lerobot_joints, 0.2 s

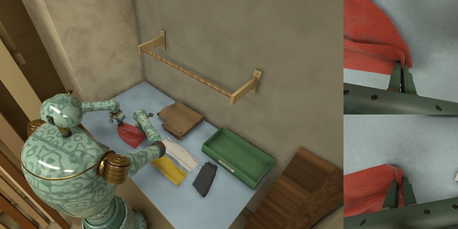R joints 61 11 -66 78 85 -114 -85, 521 -50 26, 11 -1 -99, -1 -100 1, 11. L joints 67 33 -76 89 92 -101 -95, 520 179 28, 11 2 -99, 0 100 2, 4. Torso joints 350. Base. Camera -230 -671 1158, 62 34 -70, 45 -89 -2
{"right_j1.pos": 61.1, "right_j2.pos": 11.2, "right_j3.pos": -65.7, "right_j4.pos": 77.7, "right_j5.pos": 85.0, "right_j6.pos": -114.3, "right_j7.pos": -85.3, "right_grip.pos": 10, "left_j1.pos": 67.5, "left_j2.pos": 33.5, "left_j3.pos": -76.2, "left_j4.pos": 89.1, "left_j5.pos": 92.1, "left_j6.pos": -101.1, "left_j7.pos": -94.8, "left_grip.pos": 3, "t1.pos": 349.9, "forward.pos": 0.0, "left.pos": 0.0, "turn_left.pos": 0.0}

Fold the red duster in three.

{"right_j1.pos": 62.0, "right_j2.pos": 9.6, "right_j3.pos": -65.0, "right_j4.pos": 73.1, "right_j5.pos": 84.3, "right_j6.pos": -112.7, "right_j7.pos": -88.8, "right_grip.pos": 6, "left_j1.pos": 67.7, "left_j2.pos": 31.9, "left_j3.pos": -75.7, "left_j4.pos": 85.5, "left_j5.pos": 91.9, "left_j6.pos": -100.3, "left_j7.pos": -97.4, "left_grip.pos": 5, "t1.pos": 349.9, "forward.pos": 0.0, "left.pos": 0.0, "turn_left.pos": 0.0}
